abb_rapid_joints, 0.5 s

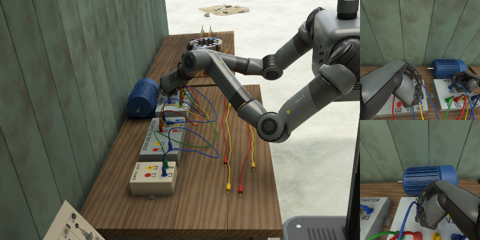R joints 32 23 -2 79 44 -68 36, 716 -230 85, 4 65 -76, 97 -22 -14, 0, tips 16 37 108, 24 52 109, 6 45 64, -14 42 56. L joints 43 13 -29 96 26 -77 77, 659 -48 199, 3 -64 -77, -97 -21 14, 0, tips 17 -43 107, 25 -54 108, 6 -44 69, -13 -41 61. Torso joints 648. Base. Camera 406 1353 814, 15 -87 -47, -99 -12 -10
T_ROB_R: MoveAbsJ [32.4,23.3,-2.0,78.9,44.2,-67.6,35.9], vmax, fine, tool0;
T_ROB_R: g_MoveTo 0.0;
T_ROB_R: Set_thumb [16.4,36.8,108.4];
T_ROB_R: Set_index [24.4,52.4,109.0];
T_ROB_R: Set_middle [5.6,44.9,63.7];
T_ROB_R: Set_ring [-13.5,42.2,56.2];
T_ROB_L: MoveAbsJ [43.3,13.5,-29.4,95.9,25.5,-77.5,76.5], vmax, fine, tool0;
T_ROB_L: g_MoveTo 0.0;
T_ROB_L: Set_thumb [16.6,-42.8,106.8];
T_ROB_L: Set_index [24.6,-53.9,108.4];
T_ROB_L: Set_middle [5.6,-44.0,69.2];
T_ROB_L: Set_ring [-13.3,-41.1,61.0];
Set_torso [647.8];
Set_base [0.0,0.0,0.0];

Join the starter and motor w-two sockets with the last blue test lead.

T_ROB_R: MoveAbsJ [32.3,23.1,-2.2,79.3,43.8,-67.7,36.2], vmax, fine, tool0;
T_ROB_R: g_MoveTo 5.0;
T_ROB_R: Set_thumb [16.9,31.4,107.8];
T_ROB_R: Set_index [25.6,61.1,108.9];
T_ROB_R: Set_middle [5.6,43.4,69.9];
T_ROB_R: Set_ring [-13.5,40.6,62.4];
T_ROB_L: g_MoveTo 0.5;
T_ROB_L: Set_thumb [17.5,-43.9,106.3];
T_ROB_L: Set_index [24.5,-53.3,107.4];
T_ROB_L: Set_middle [5.6,-44.0,69.6];
T_ROB_L: Set_ring [-13.2,-41.4,61.8];
